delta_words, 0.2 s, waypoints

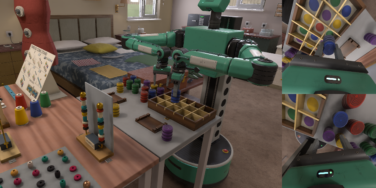R 151 493 1292, 0 100 0, -98 0 22, 73. L 208 448 1040, -1 100 0, -38 -1 -93, 35. Base. Camera 591, 1 41 91, 100 -4 0

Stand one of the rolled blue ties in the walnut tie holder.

R right 0 L right 54 down 1 away 13 tipaway 1 ccw 5 tipright 1 close 1 B500500500
